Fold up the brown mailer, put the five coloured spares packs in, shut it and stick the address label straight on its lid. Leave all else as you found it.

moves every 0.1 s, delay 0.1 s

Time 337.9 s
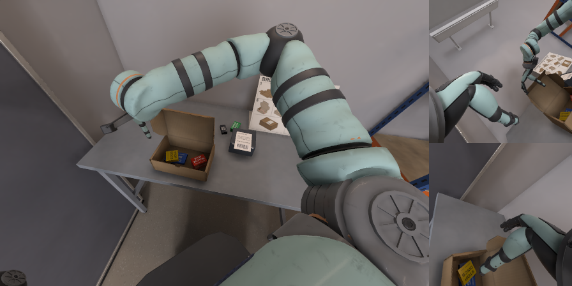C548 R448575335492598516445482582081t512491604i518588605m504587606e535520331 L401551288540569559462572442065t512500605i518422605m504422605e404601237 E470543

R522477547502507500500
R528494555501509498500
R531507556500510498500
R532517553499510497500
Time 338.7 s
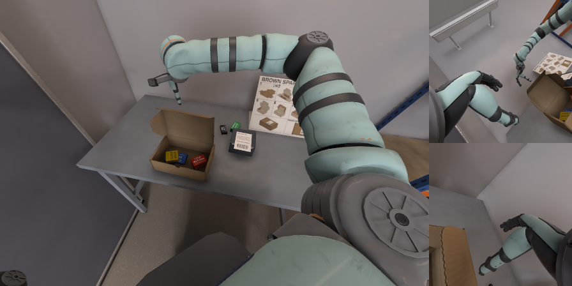C548 R470574376499599516464485592081t512491604i518587605m504588606e552526334 L401551288540570559462572441065t512500605i518422605m504422605e404601236 E470543

R533542534496507498500e506519504
R535543529496506499500e509520503
R537543525496506499500
R539544520497505499500
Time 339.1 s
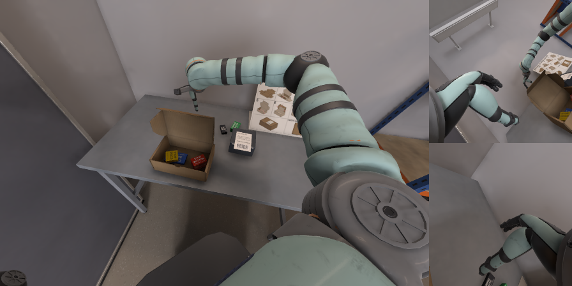C548 R485593391504600508474493596081t512491604i518587605m504588606e557535335 L401551288540570559462572441065t512500605i518422605m504422605e404601236 E470543

R540543516497504500500
R539540512498503501500
R538536508499503501500
R534532504499502501500
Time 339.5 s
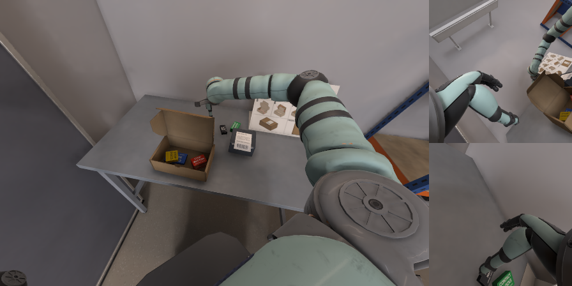C548 R502613399504600503480498598081t512491604i518587605m504588606e564544335 L401551288540570559462572441065t512500605i518422605m504422605e404601236 E470543

R532528502499502501500
R530525500499502501500
R526522499e509507497
R515512499
